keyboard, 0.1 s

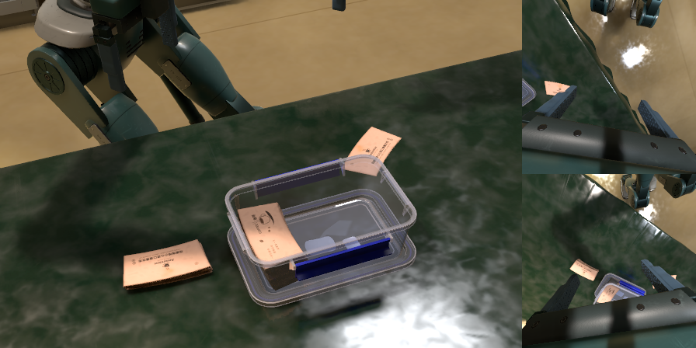R -190 556 889, 0 100 0, 50 0 87, 110. L 119 610 1166, 0 100 0, 47 0 88, 110. Camera 801, -4 66 75, 100 6 0

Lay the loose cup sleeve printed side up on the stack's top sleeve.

R> a2 f4 s3 e2 l1
